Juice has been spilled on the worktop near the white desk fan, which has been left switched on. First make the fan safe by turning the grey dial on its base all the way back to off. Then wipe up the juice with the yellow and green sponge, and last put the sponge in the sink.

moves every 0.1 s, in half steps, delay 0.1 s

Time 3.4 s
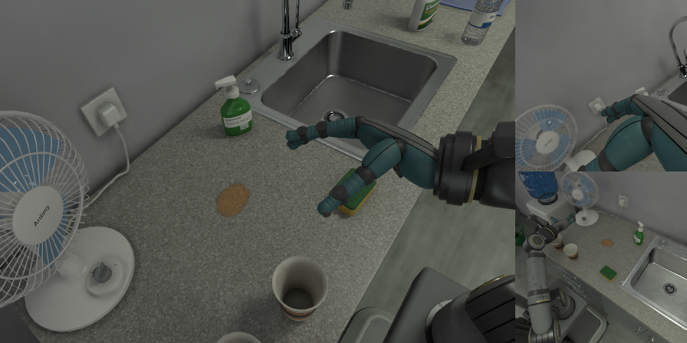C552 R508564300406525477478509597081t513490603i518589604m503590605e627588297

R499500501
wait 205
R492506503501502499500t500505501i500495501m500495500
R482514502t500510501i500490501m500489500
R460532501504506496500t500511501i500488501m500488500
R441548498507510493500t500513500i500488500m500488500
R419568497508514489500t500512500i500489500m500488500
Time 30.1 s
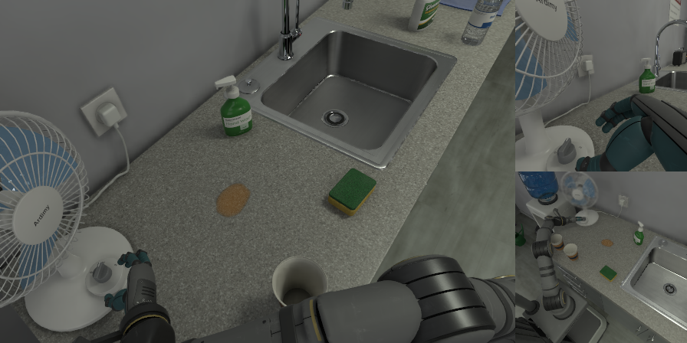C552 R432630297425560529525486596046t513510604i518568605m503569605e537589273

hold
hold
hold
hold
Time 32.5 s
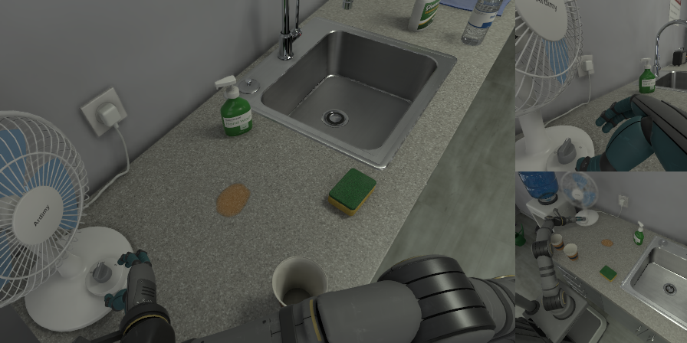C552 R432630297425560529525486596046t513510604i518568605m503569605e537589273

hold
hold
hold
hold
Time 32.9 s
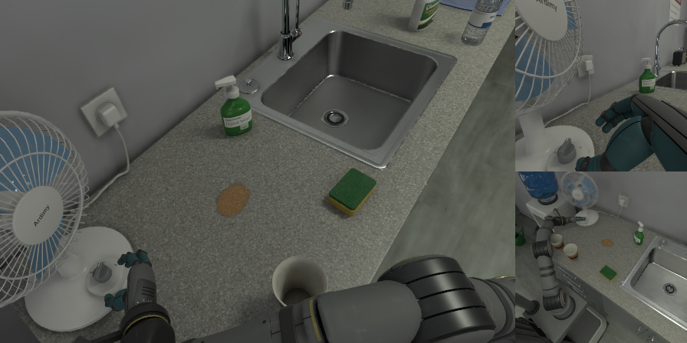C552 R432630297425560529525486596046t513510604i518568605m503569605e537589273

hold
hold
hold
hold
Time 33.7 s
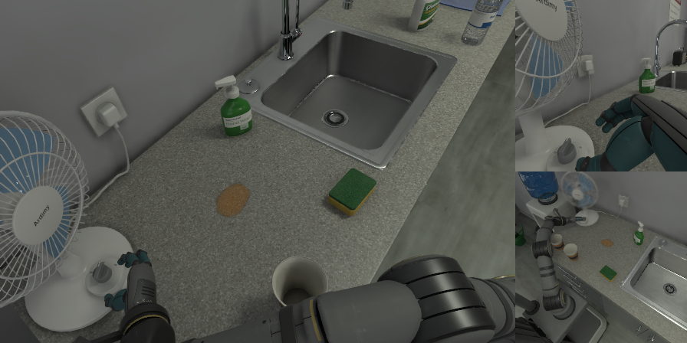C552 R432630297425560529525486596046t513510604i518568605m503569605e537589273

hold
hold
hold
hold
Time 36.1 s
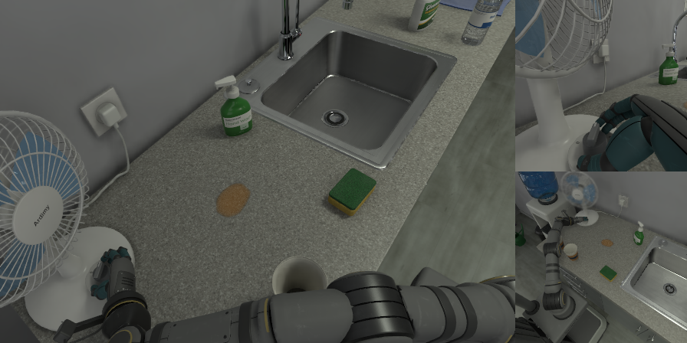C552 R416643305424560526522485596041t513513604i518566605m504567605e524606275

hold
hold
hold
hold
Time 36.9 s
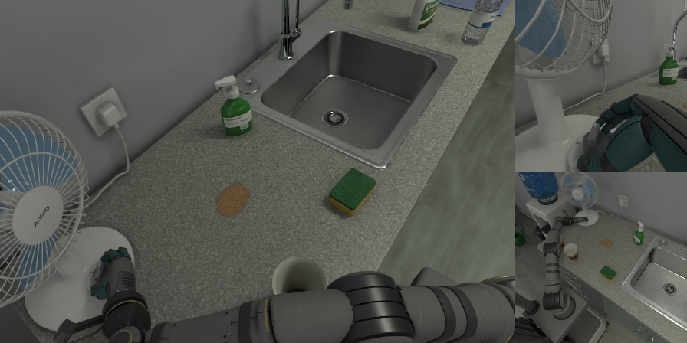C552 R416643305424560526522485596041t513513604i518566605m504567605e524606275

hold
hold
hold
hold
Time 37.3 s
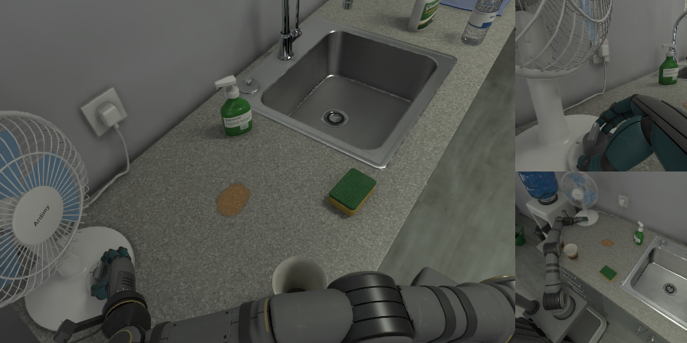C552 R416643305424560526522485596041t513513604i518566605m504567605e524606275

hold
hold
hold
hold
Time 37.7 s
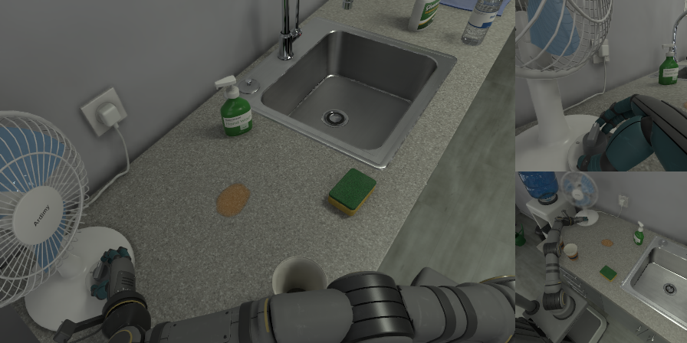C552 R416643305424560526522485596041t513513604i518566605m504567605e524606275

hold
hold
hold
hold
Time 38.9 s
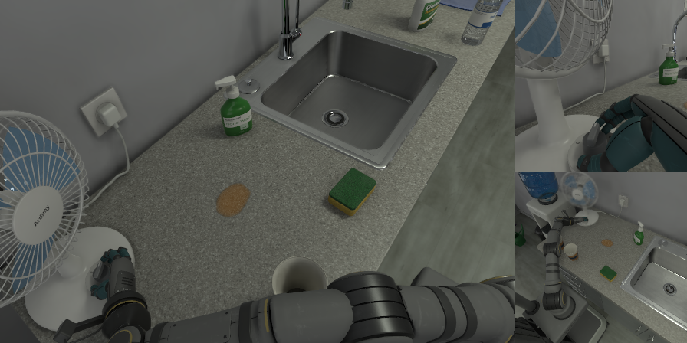C552 R416643305424560526522485596041t513513604i518566605m504567605e524606275

hold
hold
hold
hold
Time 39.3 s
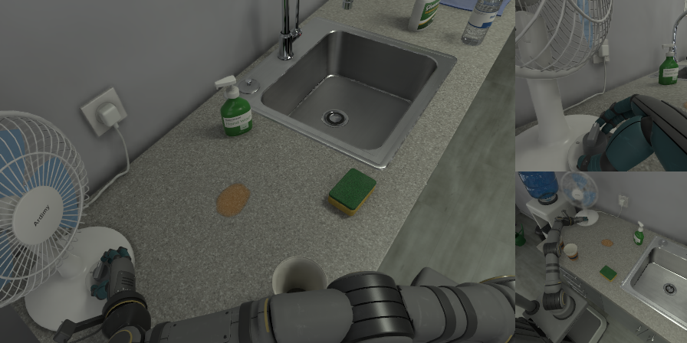C552 R416643305424560526522485596041t513513604i518566605m504567605e524606275

hold
hold
hold
hold
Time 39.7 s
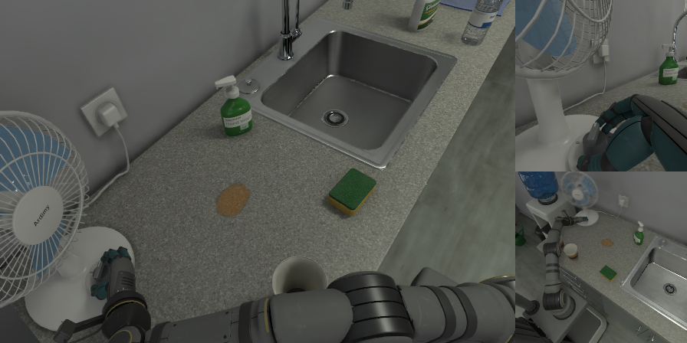C552 R416643305424560526522485596041t513513604i518566605m504567605e524606275

hold
hold
hold
hold
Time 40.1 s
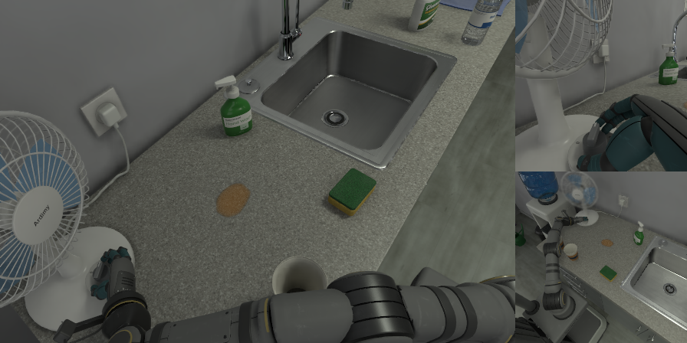C552 R416643305424560526522485596041t513513604i518566605m504567605e524606275

hold
hold
hold
hold
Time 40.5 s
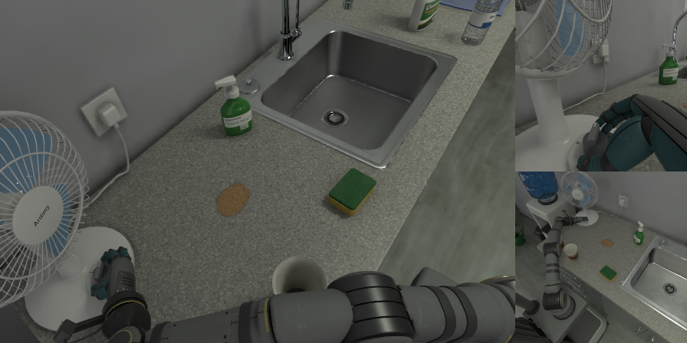C552 R416643305424560526522485596041t513513604i518566605m504567605e524606275

hold
hold
hold
hold
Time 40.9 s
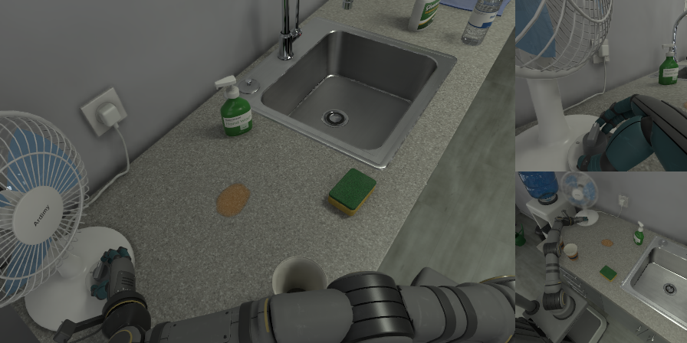C552 R416643305424560526522485596041t513513604i518566605m504567605e524606275

hold
hold
hold
hold
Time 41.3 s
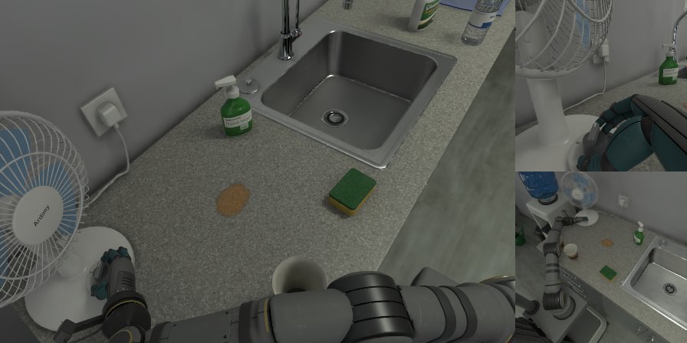C552 R416643305424560526522485596041t513513604i518566605m504567605e524606275

hold
hold
hold
hold
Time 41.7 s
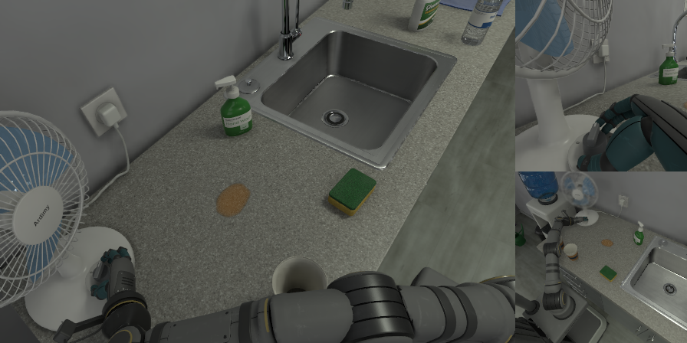C552 R416643305424560526522485596041t513513604i518566605m504567605e524606275

hold
hold
hold
hold
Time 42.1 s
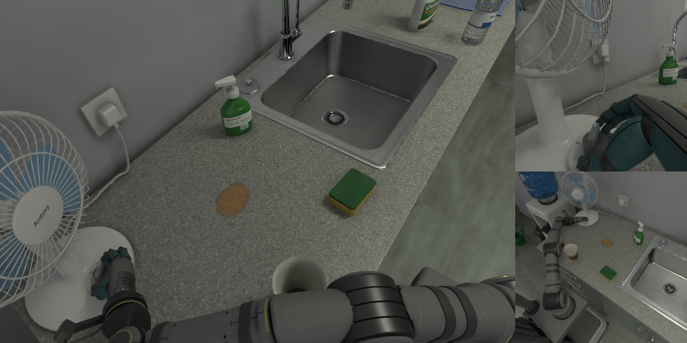C552 R416643305424560526522485596041t513513604i518566605m504567605e524606275

hold
hold
hold
hold
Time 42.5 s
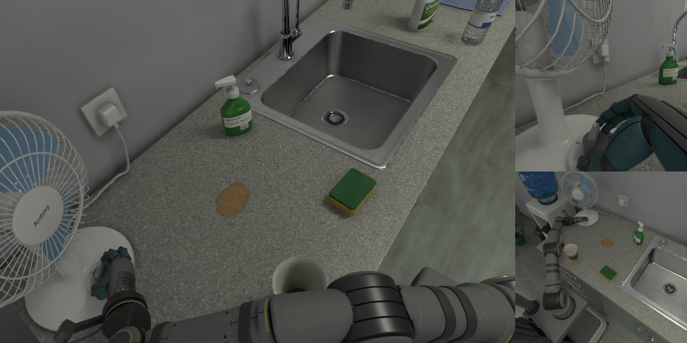C552 R416643305424560526522485596041t513513604i518566605m504567605e524606275

hold
hold
hold
hold
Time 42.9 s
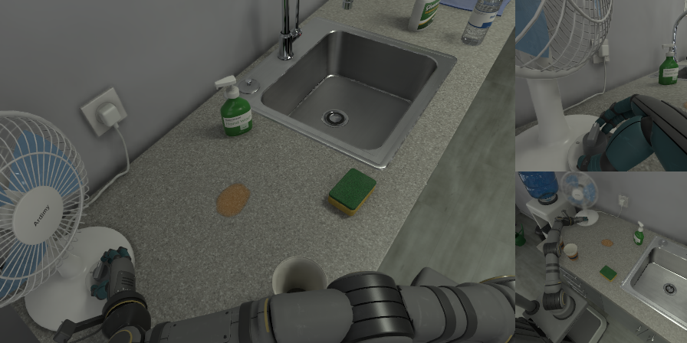C552 R416643305424560526522485596041t513513604i518566605m504567605e524606275

hold
hold
hold
hold
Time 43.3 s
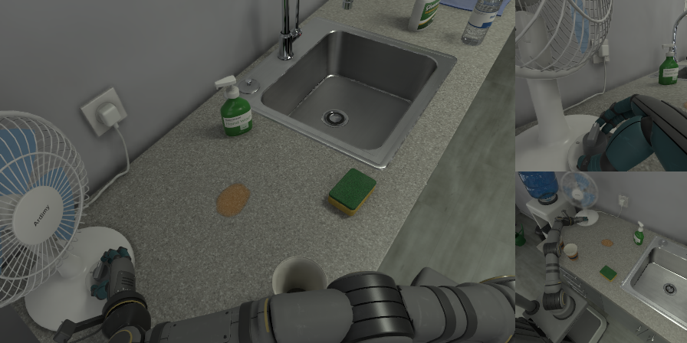C552 R416643305424560526522485596041t513513604i518566605m504567605e524606275

hold
hold
hold
hold
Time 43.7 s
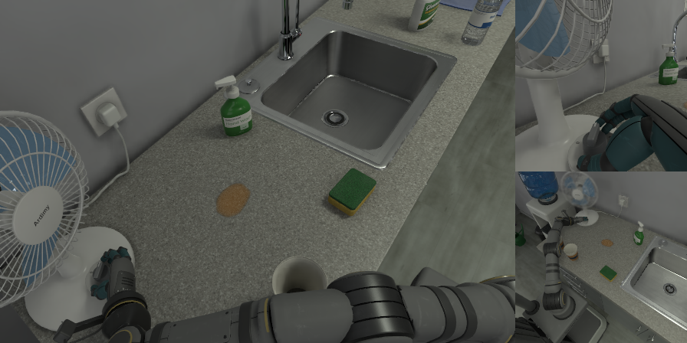C552 R416643305424560526522485596041t513513604i518566605m504567605e524606275

hold
hold
hold
hold
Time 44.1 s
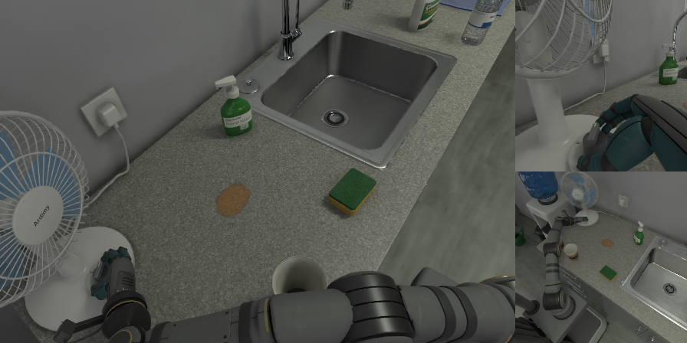C552 R416643305424560526522485596041t513513604i518566605m504567605e524606275

hold
hold
hold
hold
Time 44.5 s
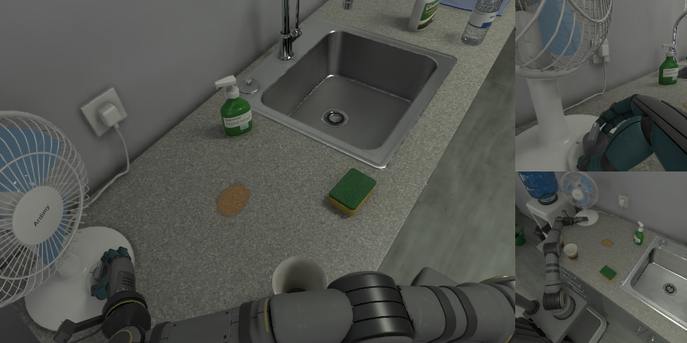C552 R416643305424560526522485596041t513513604i518566605m504567605e524606275

hold
hold
hold
hold
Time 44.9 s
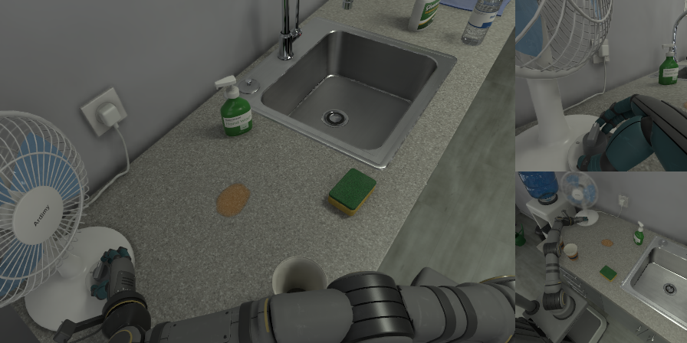C552 R416643305424560526522485596041t513513604i518566605m504567605e524606275

Rt500504500i500496500m500496500
Rt500505500i500495500m500495500
Ri500495500m500495500
Rt500504500i500495500m500495500
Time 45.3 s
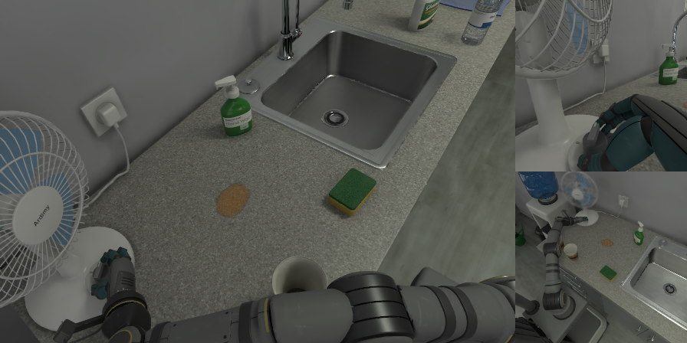C552 R416643305424560526522485596036t513515604i518563605m504564605e524606275

Rt500504500i500495500m500495500
Ri500501500m500495500
Rt500504500i500501500m500499500
Rt500502500i500497500
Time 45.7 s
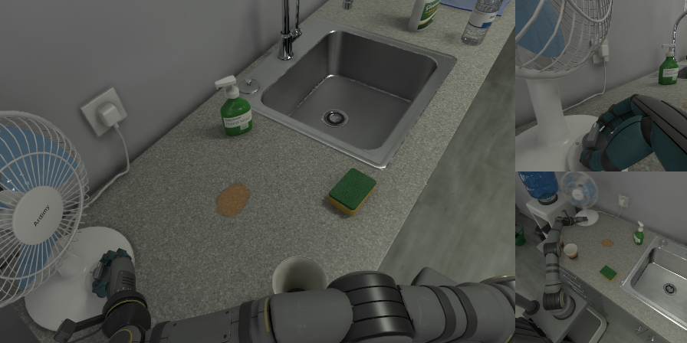C552 R416643306424560526522485596028t513519604i518560606m504559605e524606275

Rt501513497i500488498m500495498
Rt502522493i499482495m500490497
Rt502527489i499479493m500488496
R500498503500494500500m500490496
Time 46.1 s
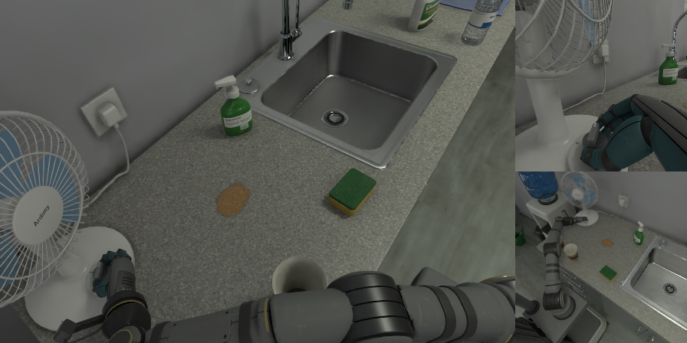C552 R416643306424560526522485596025t513521604i518559606m503558605e524606275

R500498503500486500500t502527489i499479493m501489496
R501498504499474501500e523454505
R502498507499462501500
R502498507499454501500
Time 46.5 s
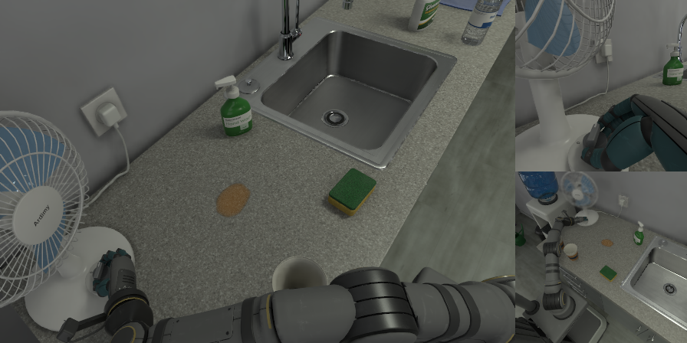C552 R416643306423560522517485597024t513522604i516559605m503558605e526604276

R502498507500450500500
R502498507500450500500
R502498507500448500500
R500498508500448500500
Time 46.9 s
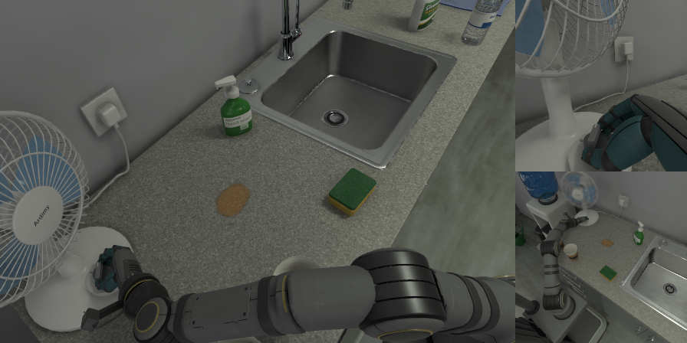C552 R416643306420559503493485599024t513522604i516558605m504558605e531595279

R500498508500448500500
R500498508500448500500
R500502508499448499500
R500504506500448497500
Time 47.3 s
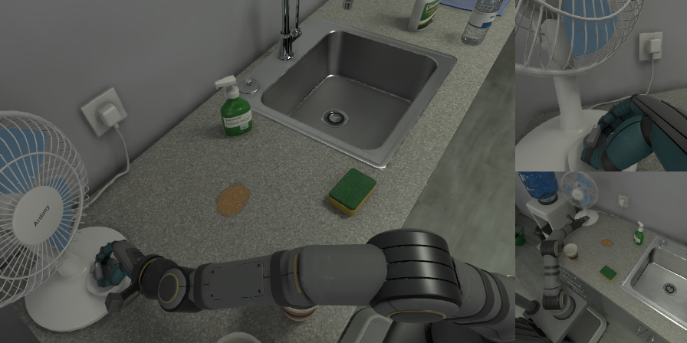C552 R416643306422559482467485593024t513521604i516558605m504557605e535591282

R500504506500448497500
R499502504499448499500
R497500506500446500500
R496498504499446501500t500528489i501480493
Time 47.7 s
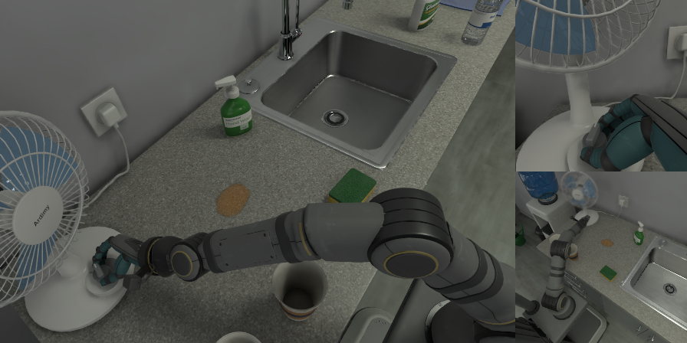C552 R416644306430560462443486581024t514522604i516558605m504557605e537591297

R496498504499446501500
R494496506499448501500
R494496506499448501500
R494496506500448503500
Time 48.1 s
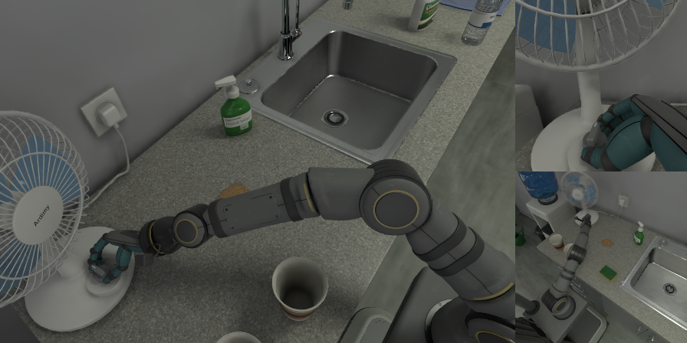C552 R416644306444561444423486562024t514522604i518558605m504558605e539600314

R494496506499452504500
R497498506499462504500
R497498506499474504500
R499498504500484503500
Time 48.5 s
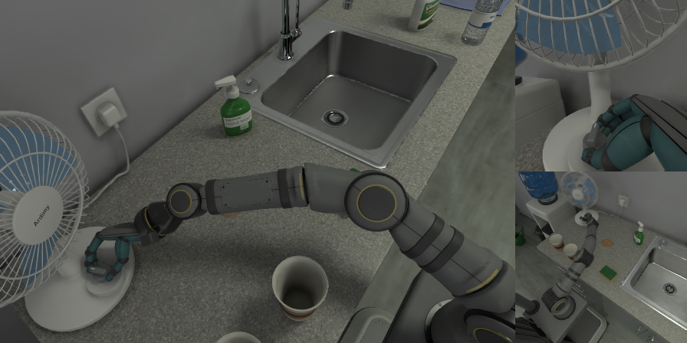C552 R416643307460560431410486541024t513522604i519558605m504558605e536612319

hold
hold
hold
hold
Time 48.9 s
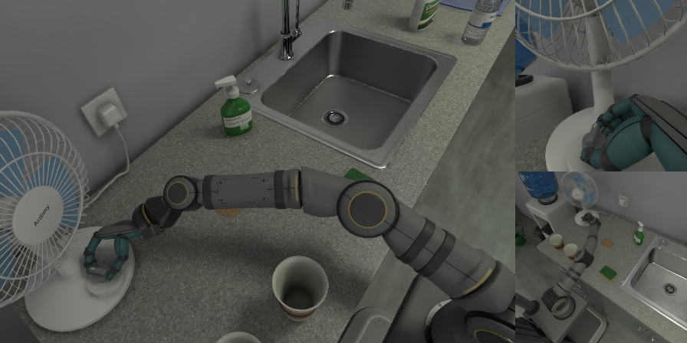C552 R416643307464560428407486535024t514521604i519558605m504557605e534616319

hold
hold
hold
hold
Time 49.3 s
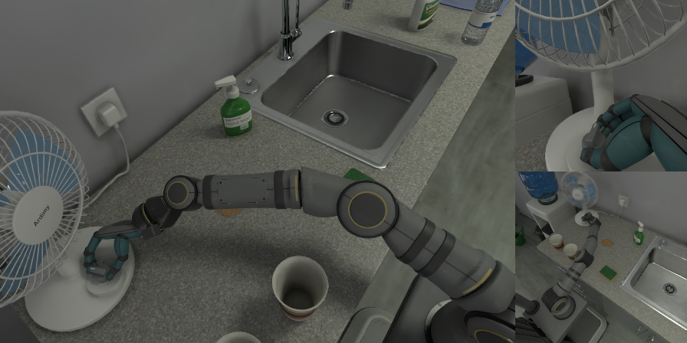C552 R416643307464560429407486535024t514521604i519558605m504557605e534616319

hold
hold
hold
hold
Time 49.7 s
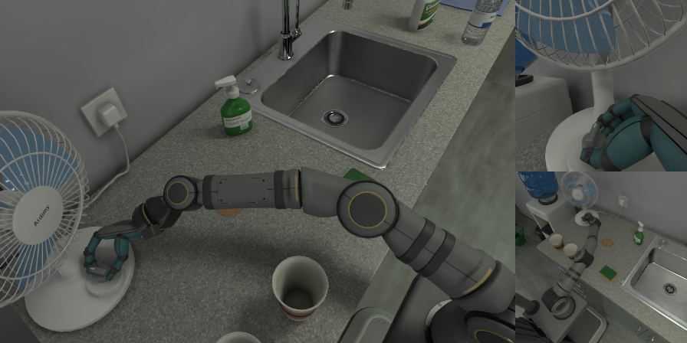C552 R416643307464560429407486535024t514521604i519558605m504557605e534616319

hold
hold
hold
hold
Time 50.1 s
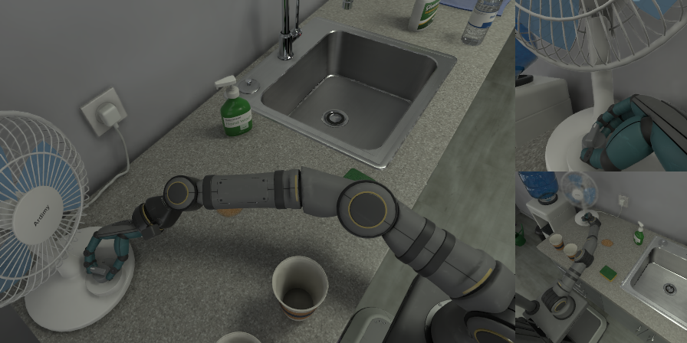C552 R416643307464560429407486535024t514521604i519558605m504557605e534616319

hold
hold
hold
hold
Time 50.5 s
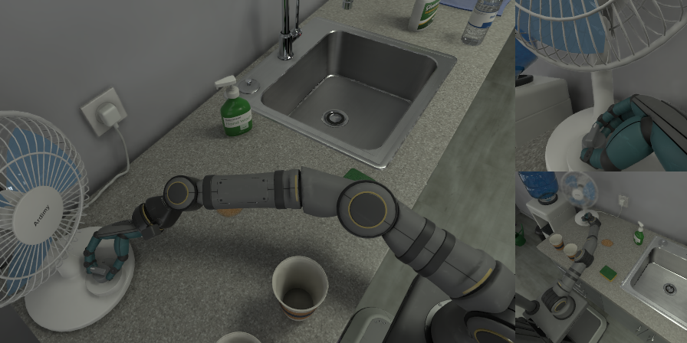C552 R416643307464560429407486535024t514521604i519558605m504557605e534616319

hold
hold
Rt500528489m500491497
hold
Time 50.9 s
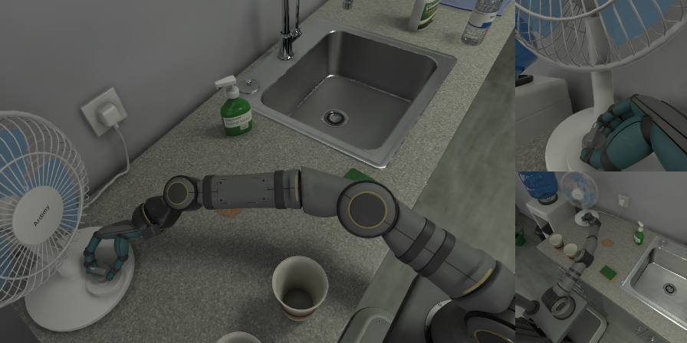C552 R416643307464560429407486535024t514521604i519558605m504557605e534616319

hold
hold
hold
hold
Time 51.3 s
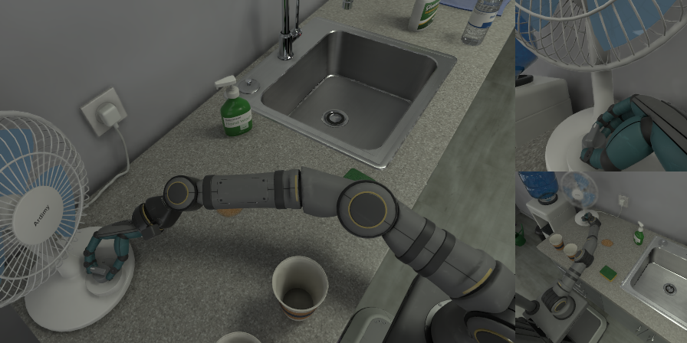C552 R416643307464560429407486535024t514521604i519558605m504557605e534616319

hold
hold
hold
hold
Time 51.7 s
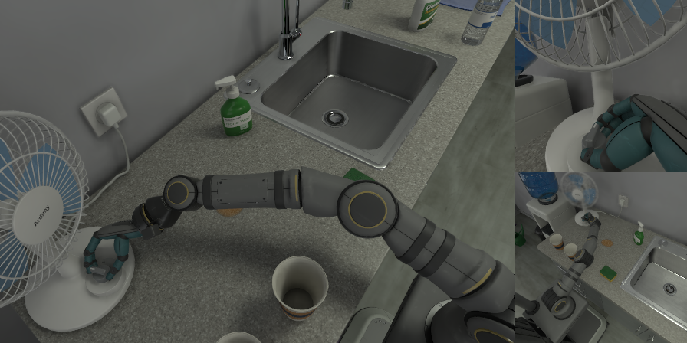C552 R416643307464560429407486535024t514521604i519558605m504557605e534616319

hold
hold
hold
hold
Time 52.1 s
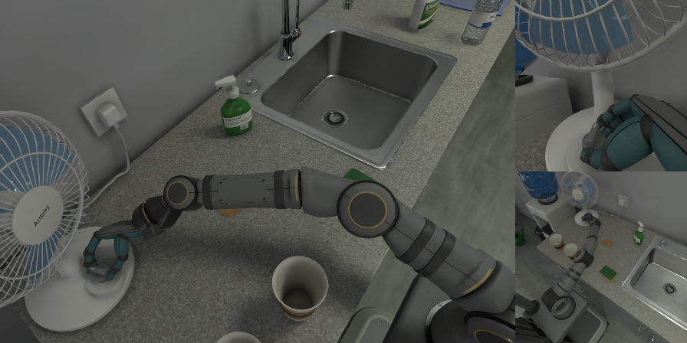C552 R416643307464560429407486535024t514521604i519558605m504557605e534616319

hold
hold
hold
hold
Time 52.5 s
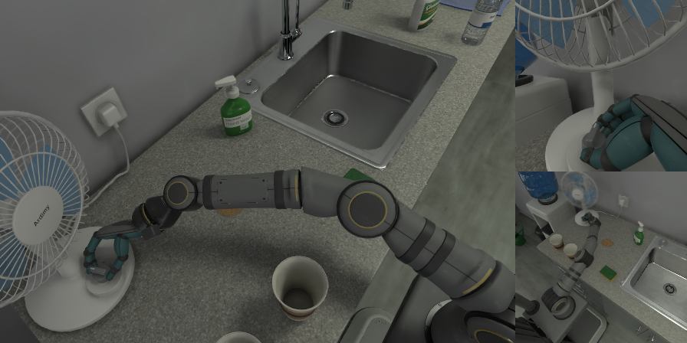C552 R416643307464560429407486535024t514521604i519558605m504557605e534616319

hold
hold
hold
hold
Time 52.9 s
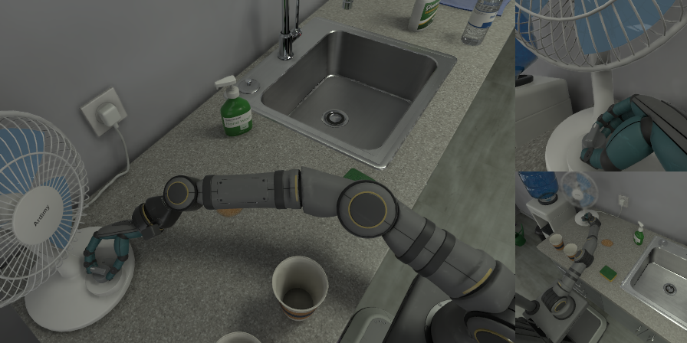C552 R416643307464560429407486535024t514521604i519558605m504557605e534616319

hold
hold
hold
hold
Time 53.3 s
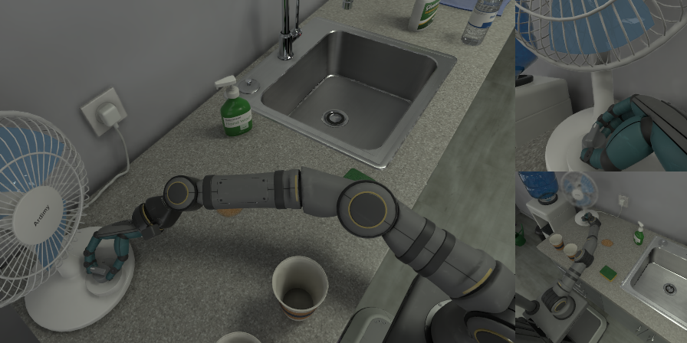C552 R416643307464560429407486535024t514521604i519558605m504557605e534616319

hold
hold
Rt499528489
hold
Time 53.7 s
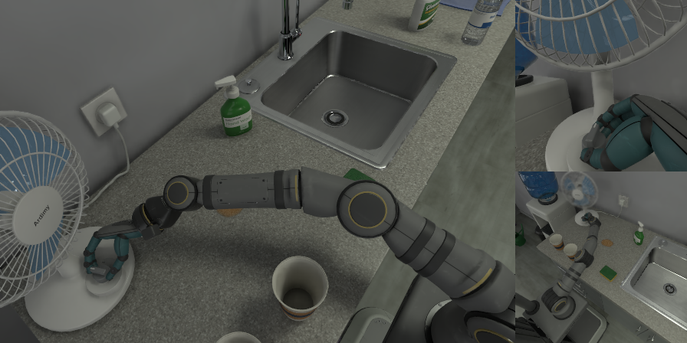C552 R416643307464560429407486535024t514521604i519558605m504557605e534616319

hold
hold
Rt499525491i499483495m500492498
Rt499511497i499493498m500497499
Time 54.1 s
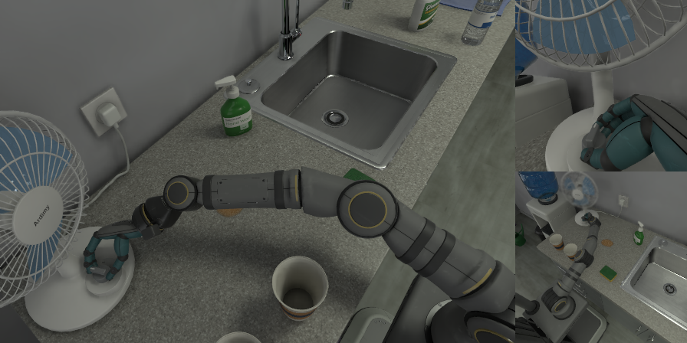C552 R416643307464560429407486535024t514521604i519558605m504557605e534616319

Rt500499500i500501500m500501500
Rt500499500
Rt500499500i501502500m500502500
Rt500499500i500502500m500502500
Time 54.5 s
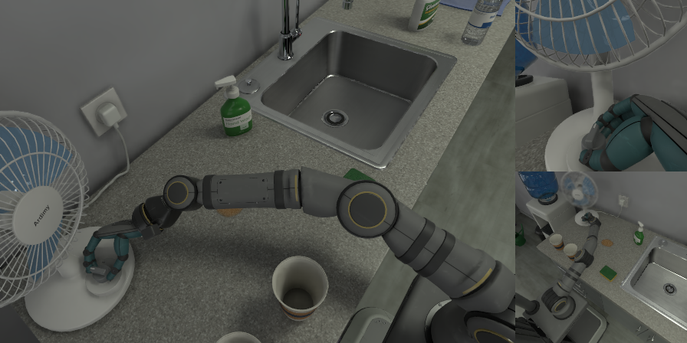C552 R416643307464560429407485535028t514518604i518559605m503558605e534616319

Rt500496500i500504500m500505500
Rt499490500i500509500m500510500
Ri500508500
Rt499494500i499506500
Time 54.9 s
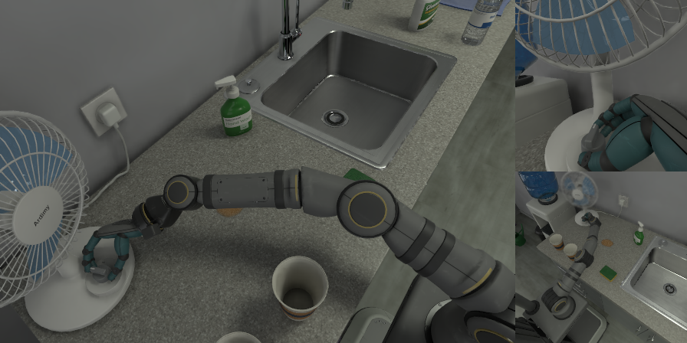C552 R416643307464560429407485535036t514515605i519564605m503563605e534616319

Rm500503500
hold
hold
R504494507
